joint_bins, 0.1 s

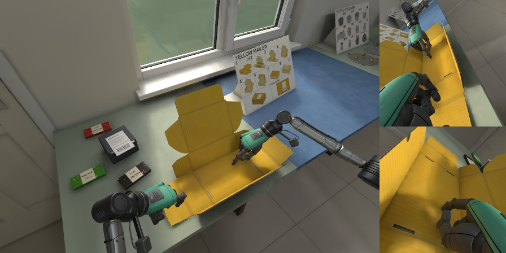R joints 56 27 -35 76 78 -76 -55, 592 -103 3, 3 11 -99, 21 97 11, 0, tips 33 78 94, 29 110 121, 5 40 64, -10 38 59, -22 38 55. L joints 43 48 -13 92 93 -93 -62, 512 272 77, 2 -11 -99, -15 98 -11, 25, tips 16 -19 106, 16 -74 107, 6 -43 74, -10 -40 66, -21 -39 59. Torso joints 168. Base. Camera 265 330 679, 63 -33 -70, -48 -88 -2

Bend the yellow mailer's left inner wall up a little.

128 128 128 128 128 128 128 0 128 128 128 128 128 128 128 128 128 128 128 128 128 128 128 134 124 124 119 126 126 123 61 128 127 128 129 130 127 128 128 128 128 128 128 128 127 128 128 128 128 128
